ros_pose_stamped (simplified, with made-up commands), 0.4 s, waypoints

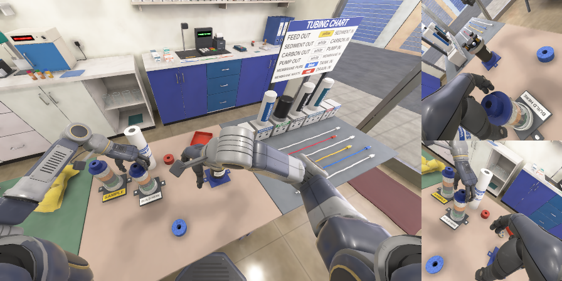R 358 62 1191, -9 16 -98, 85 52 1, 83, tips 15 -2 125, 23 96 125, 6 96 125, -10 40 66, -21 39 60. L 454 331 1065, 0 1 -100, -19 98 1, 77, tips 15 -1 125, 24 -92 125, 7 -93 125, -10 -40 60, -22 -40 56. Base. Head 0 46. Camera 114 2 1592, 70 0 -72, 0 -100 0
right_pose: {position: {x: 0.3576, y: 0.0616, z: 1.1914}, orientation: {x: -0.487, y: -0.869, z: -0.047, w: 0.079}}
right_gripper: {position: 0.0830}
right_thumb: {thumb_x: 0.0150, thumb_y: -0.0023, thumb_z: 0.1245}
right_index: {index_x: 0.0234, index_y: 0.0956, index_z: 0.1253}
right_middle: {middle_x: 0.0065, middle_y: 0.0956, middle_z: 0.1253}
right_ring: {ring_x: -0.0098, ring_y: 0.0404, ring_z: 0.0662}
right_little: {little_x: -0.0212, little_y: 0.0390, little_z: 0.0595}
left_pose: {position: {x: 0.4543, y: 0.3313, z: 1.0654}, orientation: {x: -0.094, y: 0.996, z: 0.003, w: 0.000}}
left_gripper: {position: 0.0772}
left_thumb: {thumb_x: 0.0147, thumb_y: -0.0006, thumb_z: 0.1245}
left_index: {index_x: 0.0238, index_y: -0.0924, index_z: 0.1254}
left_middle: {middle_x: 0.0067, middle_y: -0.0933, middle_z: 0.1251}
left_ring: {ring_x: -0.0102, ring_y: -0.0403, ring_z: 0.0602}
left_little: {little_x: -0.0217, little_y: -0.0398, little_z: 0.0555}
base: {forward: 0.0000, left: 0.0000, turn_left: 0.000}
head: {pan: 0.001, tilt: 0.799}

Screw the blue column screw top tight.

right_pose: {position: {x: 0.3581, y: 0.0604, z: 1.1909}, orientation: {x: -0.487, y: -0.869, z: -0.047, w: 0.079}}
right_gripper: {position: 0.0831}
right_thumb: {thumb_x: 0.0151, thumb_y: -0.0022, thumb_z: 0.1245}
right_index: {index_x: 0.0233, index_y: 0.0956, index_z: 0.1253}
right_middle: {middle_x: 0.0064, middle_y: 0.0958, middle_z: 0.1253}
right_ring: {ring_x: -0.0098, ring_y: 0.0404, ring_z: 0.0664}
right_little: {little_x: -0.0208, little_y: 0.0391, little_z: 0.0589}
left_pose: {position: {x: 0.4547, y: 0.3310, z: 1.0617}, orientation: {x: -0.481, y: 0.877, z: 0.003, w: 0.002}}
left_gripper: {position: 0.0845}
left_thumb: {thumb_x: 0.0147, thumb_y: 0.0034, thumb_z: 0.1239}
left_index: {index_x: 0.0238, index_y: -0.0965, index_z: 0.1247}
left_middle: {middle_x: 0.0066, middle_y: -0.0969, middle_z: 0.1248}
left_ring: {ring_x: -0.0101, ring_y: -0.0401, ring_z: 0.0652}
left_little: {little_x: -0.0216, little_y: -0.0397, little_z: 0.0582}
base: {forward: 0.0000, left: -0.0001, turn_left: 0.000}
